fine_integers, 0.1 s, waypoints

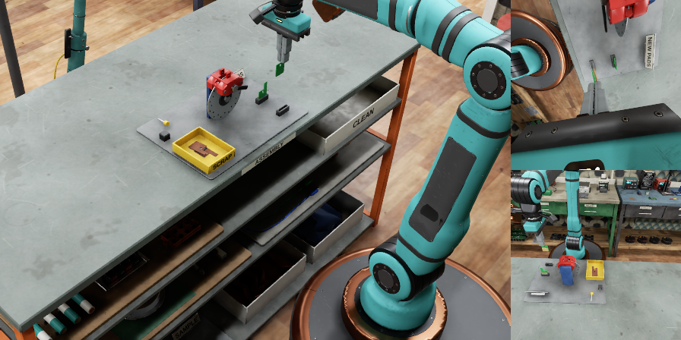R 525 -37 170, 0 0 -100, 100 5 0, 1. Camera -399 1029 1071, 51 -54 -67, -70 -71 4
52528,-3711,16992,21660,22744,-74,59

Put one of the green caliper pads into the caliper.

55667,1485,23779,21567,22848,-44,40
